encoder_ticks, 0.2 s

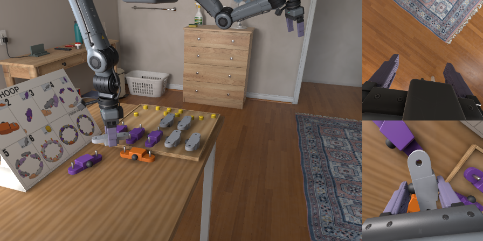R joints 24 89 -93 96 -21 -6 47, 153 -573 73, -1 0 -100, -72 70 1, 56. L joints 39 17 -14 83 16 -108 22, 639 354 378, 21 28 -94, 57 -81 -11, 94. Torso joints 617. Base. Camera 762 -1337 561, -37 84 -40, 91 41 2
2323,3061,987,3137,1804,1979,2579,56,2492,2238,1890,2992,2228,814,2302,94,617,0,0,2048

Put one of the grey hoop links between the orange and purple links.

2313,3041,983,3097,1825,1995,2589,46,2492,2239,1890,2992,2227,814,2302,94,617,0,0,2048
